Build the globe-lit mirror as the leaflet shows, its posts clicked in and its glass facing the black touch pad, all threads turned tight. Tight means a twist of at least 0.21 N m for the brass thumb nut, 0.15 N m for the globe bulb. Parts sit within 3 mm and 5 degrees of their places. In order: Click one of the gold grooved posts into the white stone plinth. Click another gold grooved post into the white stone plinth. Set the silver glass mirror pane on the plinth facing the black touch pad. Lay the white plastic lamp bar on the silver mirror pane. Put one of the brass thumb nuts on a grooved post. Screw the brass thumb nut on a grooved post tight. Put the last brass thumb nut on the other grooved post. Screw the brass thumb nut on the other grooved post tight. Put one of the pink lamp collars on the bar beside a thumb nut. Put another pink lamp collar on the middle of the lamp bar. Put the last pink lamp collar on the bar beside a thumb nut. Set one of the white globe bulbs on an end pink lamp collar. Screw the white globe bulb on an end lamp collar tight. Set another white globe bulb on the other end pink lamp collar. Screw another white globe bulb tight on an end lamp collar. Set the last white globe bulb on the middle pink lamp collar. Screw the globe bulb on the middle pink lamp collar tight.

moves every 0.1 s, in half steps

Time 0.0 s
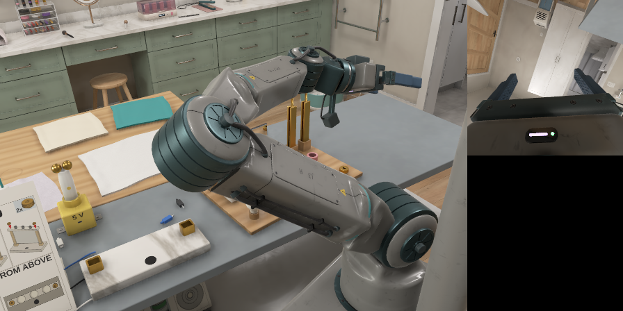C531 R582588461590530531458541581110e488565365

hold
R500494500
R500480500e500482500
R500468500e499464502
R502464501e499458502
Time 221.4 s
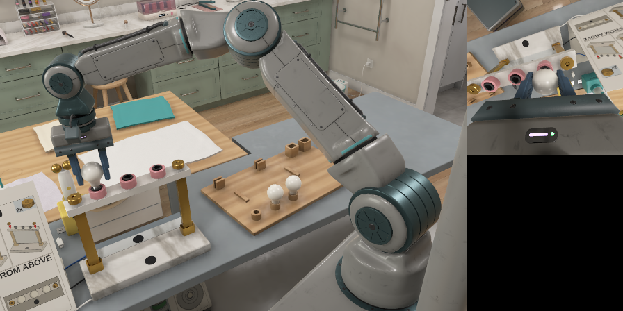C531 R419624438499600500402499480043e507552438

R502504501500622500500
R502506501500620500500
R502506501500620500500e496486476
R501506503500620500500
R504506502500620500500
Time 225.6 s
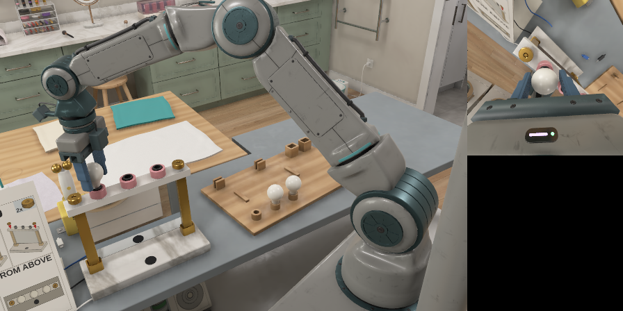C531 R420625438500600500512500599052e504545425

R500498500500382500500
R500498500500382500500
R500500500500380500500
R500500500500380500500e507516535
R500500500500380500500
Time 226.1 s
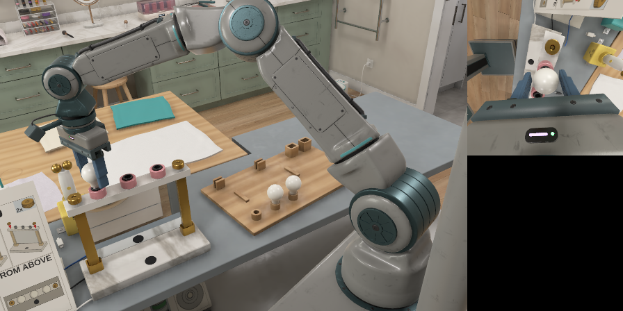C531 R420624438499600500416499555052e506548432

R500500500498382499500
R500500500498382499500
R500498500500380500500
R500498500500380500500
R500500500500398500487
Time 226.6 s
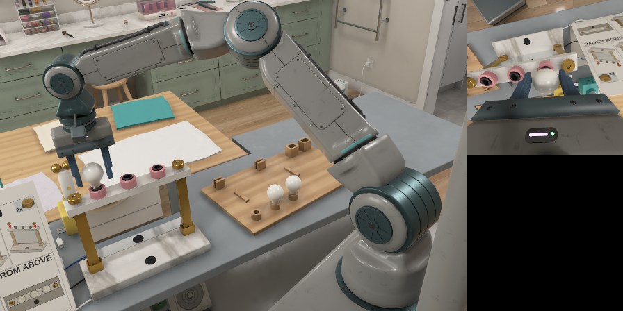C531 R420624438499600500413499451052e507553440

R498500499500480500500
R500500500500568500500e499490488
R502502501500612500500
R502502501500616500500
R502502501500588500500
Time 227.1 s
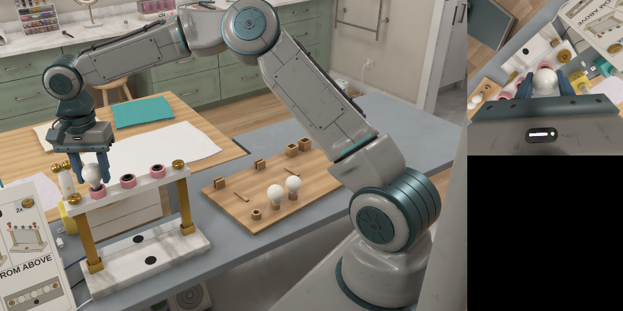C531 R419624438499600500401499514043e507550437

R502504501502558501500
R502504501502544501500
R502504501500540500500
R502506501500540500500
R502506501500544500500
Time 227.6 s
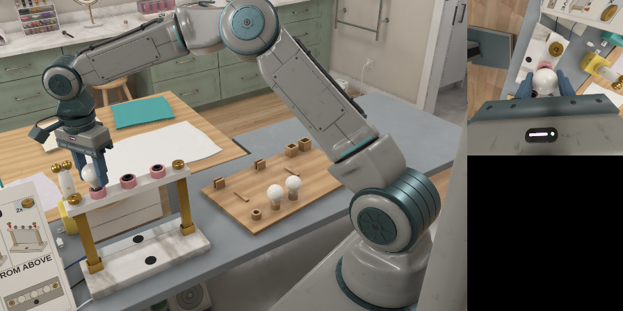C531 R419624438499600500415499553043e506548433

R502506501500572500500
R501506503500602500500e495492482
R504506502500618500500
R504506502500614500500
R504506502501588498500
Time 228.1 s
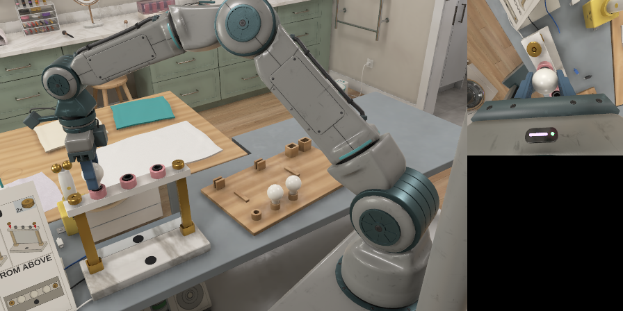C531 R419625438499600500491500600043e505546428

R504506502501558498500
R503506504501544498500
R503506504500540500500
R504506502500540500500
R504506502501544498500
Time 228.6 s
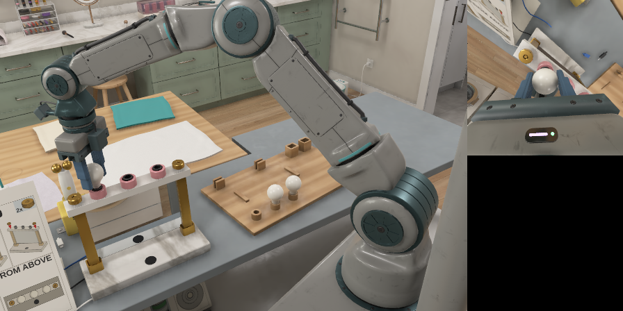C531 R419625438499600500532500595043e504544424

R504506502501572498500
R504506502501602498500
R504506502501616498500
R504506502500620500500
R504506502501622498500e493498479
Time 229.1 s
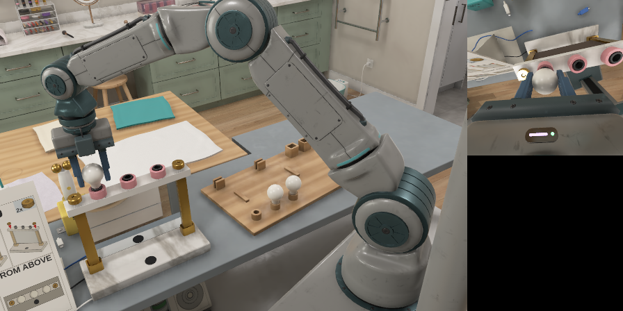C531 R419625438499600500596501527043e502543418

R504506502501622498500
R503506504501620498500
R504506502501614498500
R504506502501588498500
R504506502501558498500
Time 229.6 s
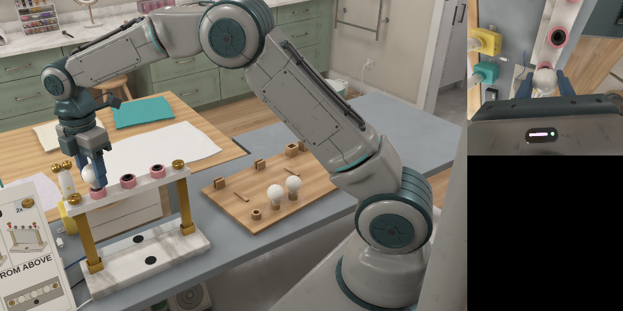C531 R419625438499600499581500441043e500543412

R504506502500542500500
R504506502500540500500
R504506502501540498500
R504506502501546498500
R504506502500572500500
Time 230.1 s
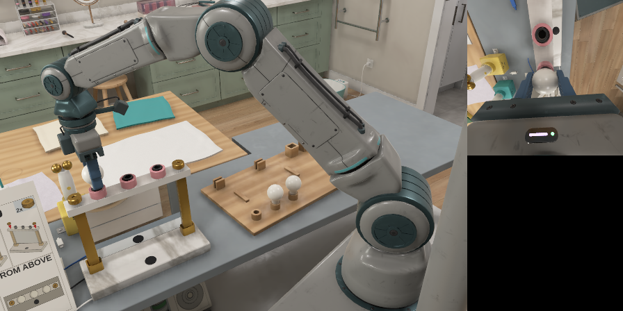C531 R419625438499600500545500411043e499542409

R504506502500594500500
R504504502501568498500
R504504502501526498500
hold
hold
R502500501500500500500
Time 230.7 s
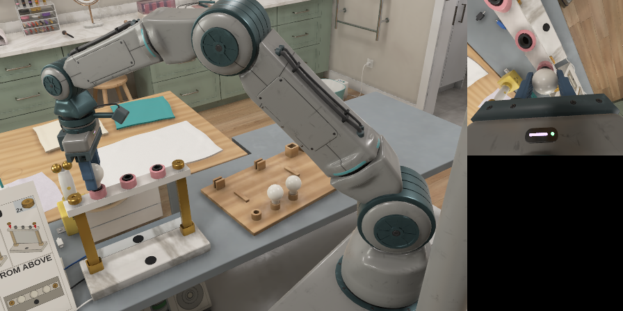C531 R419625438499600500507500400043e498543406

hold
hold
hold
R502500501500500500500
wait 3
R502500501500490500510
R502502501500448500509
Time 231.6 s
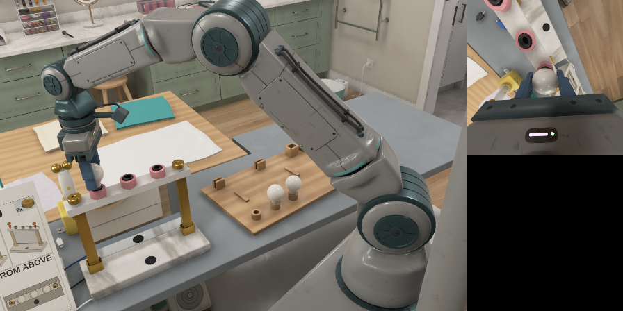C531 R419625438499600499509500400043e498543406

R504504502500404500500
R504504502500382500500
R504504502498378499500
R504504502498380499500
R500500500500380500500
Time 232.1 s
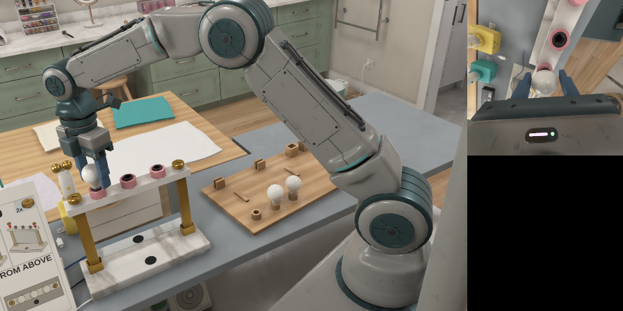C531 R420626438499600499589500454052e500543412

R500498500500380500500
R500500500500380500500
R499500502498380499500
R500498500498380499500
R500498500500380500500e509506531
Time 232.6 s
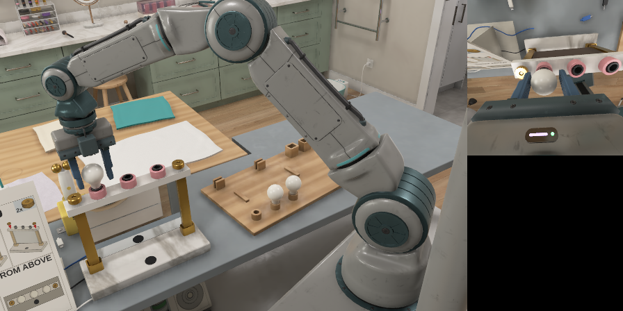C531 R420625439500600500580500560052e502544419

R501500498500380500500
R500500500500380500500
R500500500498380499500
R500500500498380499500
R500500500500380500500
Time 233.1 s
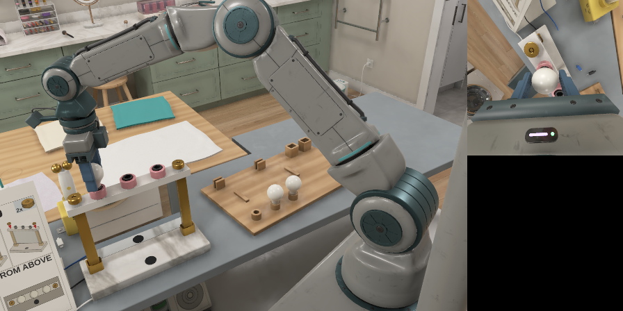C531 R420625438500600500481500598052e504546427

R500500500500380500500
R500498500500380500500
R500498500500380500500e507516535
R501500498498380499500
R500500500498382499500
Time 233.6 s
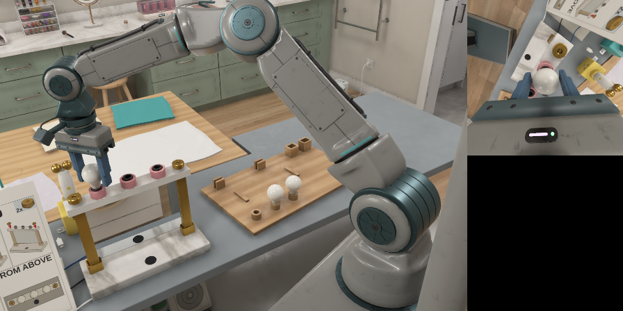C531 R420625438499600500404499526052e506549435

R498500499500382500500
R500498500500380500500
R500500500500396500488
R500500500500478500500
R502502501500568500500
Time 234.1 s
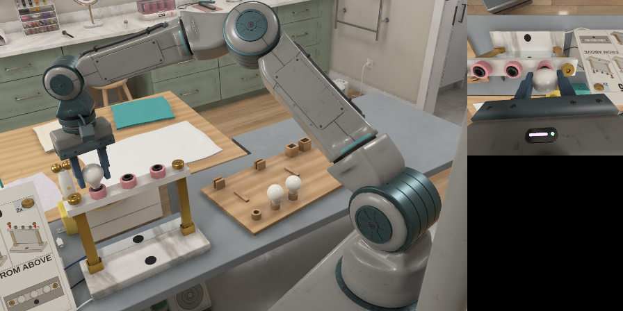C531 R419625438499600500415499448043e507553440

R502502501500614500500e497484479
R502504501500622500500
R502504501500622500500
R502506501500620500500
R502506501500620500500
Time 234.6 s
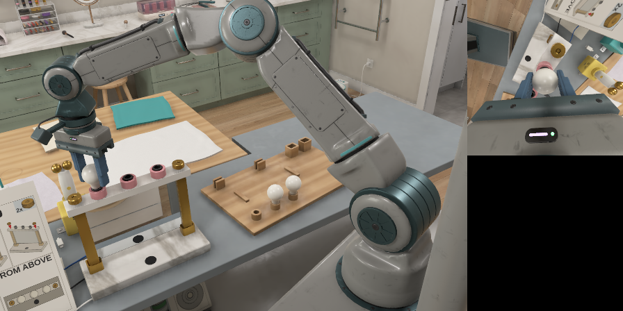C531 R419625438499600500414499551043e506548433

R501506503501620498500
R504506502501620498500
R504506502501622498500e494492477
R504506502500622500500
R504506502500620500500
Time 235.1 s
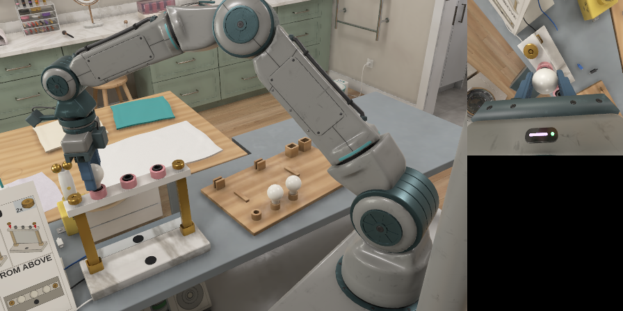C531 R419625438499600500508500600043e504545425

R504506502501620498500
R504506502501622498500
R504506502501622498500
R504506502501620498500
R504506502501620498500
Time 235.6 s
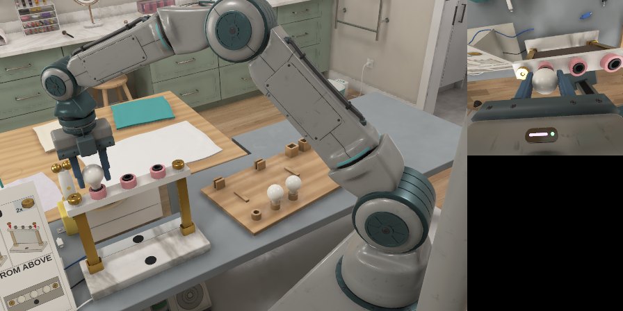C531 R419625438499600499593501536043e502543417

R504506502501620498500
R504506502501620498500
R504506502501620498500e493500479
R504506502501622498500
R499500502500460500500
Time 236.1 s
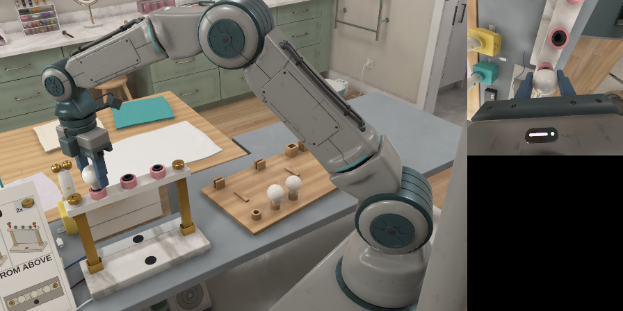C531 R419625438499600499574500433044e500543411

hold
R500498500499438502500
R500498500
hold
R500498500500504500505
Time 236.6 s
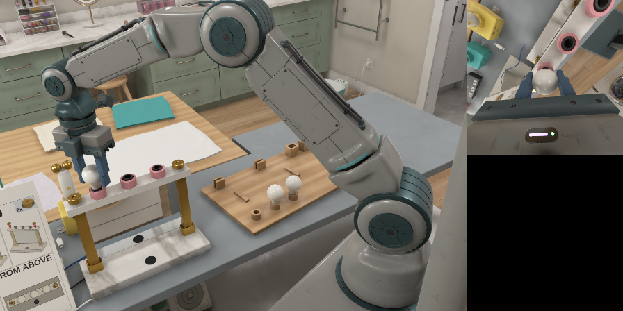C531 R419626438499600499594500467043e500543413

R500500500500514500500
R500502500499524502500
R500502500499528502500
R500502500502528501500
R500502500502526501500
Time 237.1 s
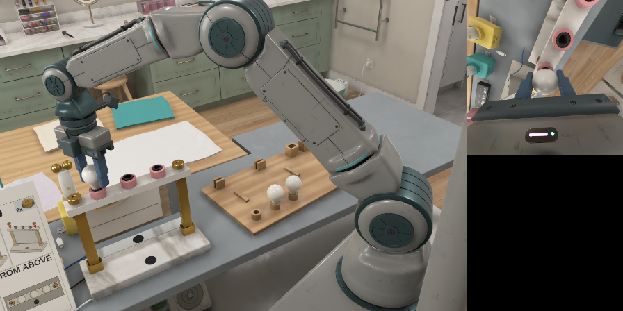C531 R419626438499600499587500450043e500543412

R500502500500522500500
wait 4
R500502500500502500500
hold
hold
R500502500500502500511
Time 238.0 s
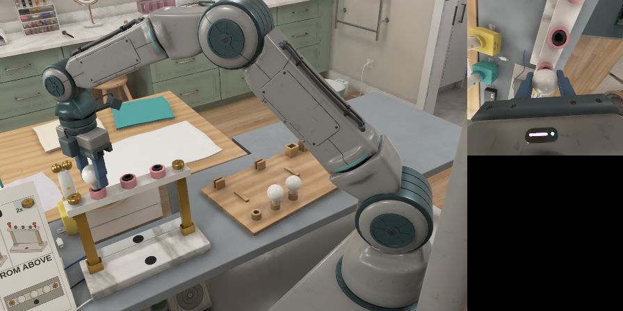C531 R419626438499600499582500442043e500543411

hold
hold
hold
hold
hold
R500470500
